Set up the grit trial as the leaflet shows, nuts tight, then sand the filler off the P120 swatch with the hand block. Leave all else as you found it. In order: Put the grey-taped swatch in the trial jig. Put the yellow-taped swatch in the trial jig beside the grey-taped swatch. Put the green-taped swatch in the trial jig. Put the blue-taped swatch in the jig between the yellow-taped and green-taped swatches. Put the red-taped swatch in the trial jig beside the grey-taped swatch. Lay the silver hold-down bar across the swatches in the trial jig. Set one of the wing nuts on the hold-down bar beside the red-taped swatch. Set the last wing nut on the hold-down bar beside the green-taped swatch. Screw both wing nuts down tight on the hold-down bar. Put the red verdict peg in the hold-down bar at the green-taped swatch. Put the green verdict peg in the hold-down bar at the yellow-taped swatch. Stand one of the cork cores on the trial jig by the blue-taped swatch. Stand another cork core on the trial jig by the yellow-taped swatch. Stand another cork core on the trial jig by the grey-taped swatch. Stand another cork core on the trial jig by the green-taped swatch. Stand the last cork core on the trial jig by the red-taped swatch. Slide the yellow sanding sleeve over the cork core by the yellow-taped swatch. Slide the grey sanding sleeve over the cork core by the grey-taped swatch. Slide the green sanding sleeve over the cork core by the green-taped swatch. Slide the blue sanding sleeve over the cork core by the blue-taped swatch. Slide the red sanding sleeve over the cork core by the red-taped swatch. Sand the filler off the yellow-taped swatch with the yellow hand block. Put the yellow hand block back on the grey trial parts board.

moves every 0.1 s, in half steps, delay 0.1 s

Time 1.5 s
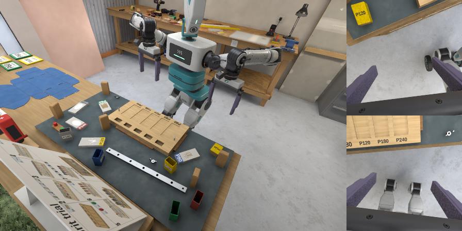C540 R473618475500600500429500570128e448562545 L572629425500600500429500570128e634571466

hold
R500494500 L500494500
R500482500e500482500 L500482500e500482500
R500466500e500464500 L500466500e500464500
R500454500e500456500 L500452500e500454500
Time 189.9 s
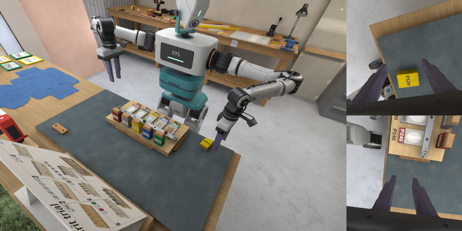C540 R429618457500600499448500415037e395568522 L567649378500600500437500422080e633580413

L476502515
L452506533500500498500
L441526541500502498500
L443544540
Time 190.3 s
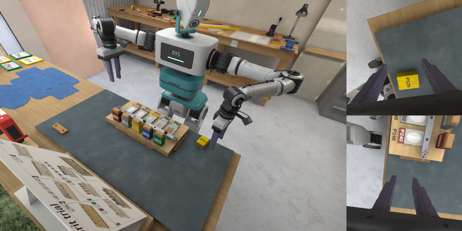C540 R429618457500600499448500415037e395568522 L560650383501600500437500422080e628577408

L467544526
L489534511
L498522500
L500514498500500500460
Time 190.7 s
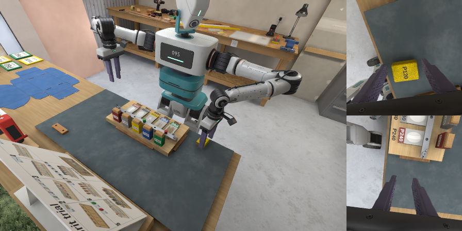C540 R429618457500600499448500415037e395568522 L554659388501600500437500423080e625576405

L500508500500500500460
L500506500500500500460
hold
L500500500500500500460
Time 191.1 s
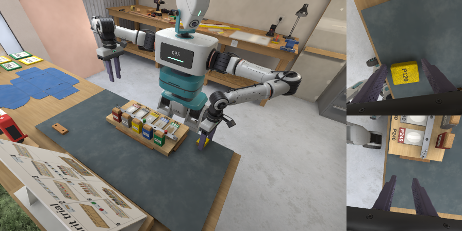C540 R429618457500600499448500415037e395568522 L554660387501600500437500423066e624577405

L500500500500500500460
L500500500500500500490
L500500500500500500490
L500500500500500500490
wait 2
L492476503500502500500
L479454510500508500500
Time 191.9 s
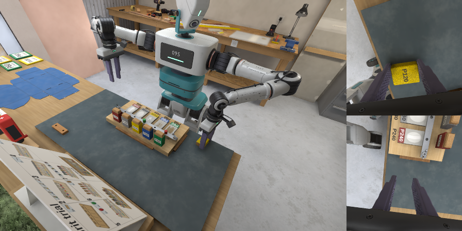C540 R429618457500600499448500415037e395568522 L553659388501600500436500423059e624576405

L447448522500522500500
L415452534500536500500
L394462544500550500500
L388470549502560500500e389454453
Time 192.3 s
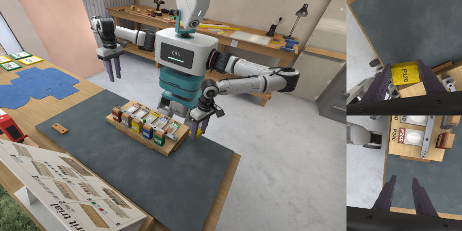C540 R429618457500600500448500415037e395568522 L537648394501600499419500442059e610568396

L386474549502566500500e382456462
L384476549500570502500e380468472
L384478549500572502500e379476482
L386478547502572502500e382482492
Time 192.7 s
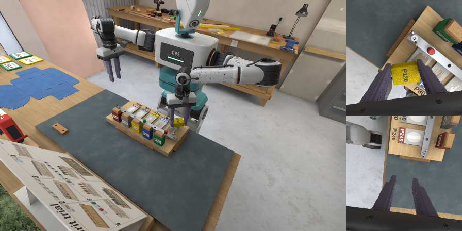C540 R429618457500600500448500415037e395567522 L512643405501600499401501490059e583560390

L384480547502568502500e381488502
L386486547500564502500
L392508546500556502500
L405530539500548502500
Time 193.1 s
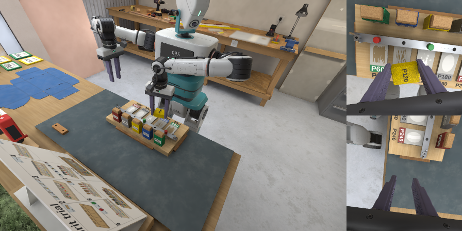C540 R429618457500600500448500415037e395568522 L487641416501600499407501537059e556560392

L439544523500532502500
L473546507500518502500
L494532499
hold
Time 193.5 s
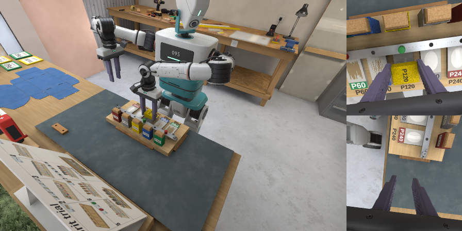C540 R429618457500600499448500415037e395568522 L479650419500600499415501552059e547566393

hold
hold
hold
L500504498500502500500
L502510498e500500500
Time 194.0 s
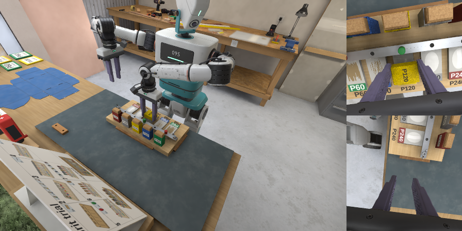C540 R429618457500600499448500415037e395568522 L479650419500600499415501553059e547566393

L500512498e500500500
L496508496e498502500
L490506483e496506500
L487504476e494506501
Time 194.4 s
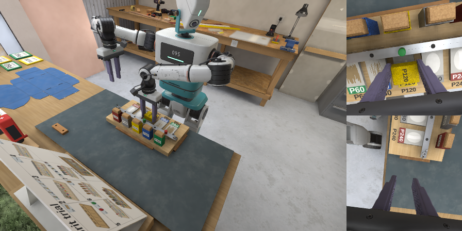C540 R429617457500600499448500415037e395567522 L478651417500600499415501553059e547566393

L497504494e500502500
L510504517e502496500
L521504531
L519506530
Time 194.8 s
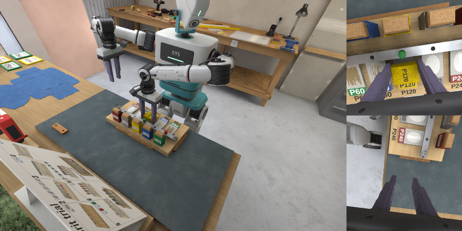C540 R429618457501600499448500415037e395568522 L479651419500600499415501553059e547566393

L505506507
R500500500 L492506483
L482504468
L481504470
